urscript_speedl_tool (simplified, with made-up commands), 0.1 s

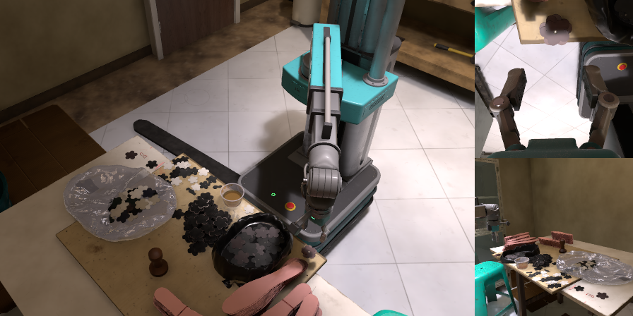R 201 927 669, 0 100 0, -72 0 70, 49. Camera 1026, 0 70 72, 100 0 0

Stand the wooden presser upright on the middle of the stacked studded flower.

speedl(in_tool([0.000, 0.000, -0.004, 0.00, 0.00, 0.00]), a=5)
rq_move(76)
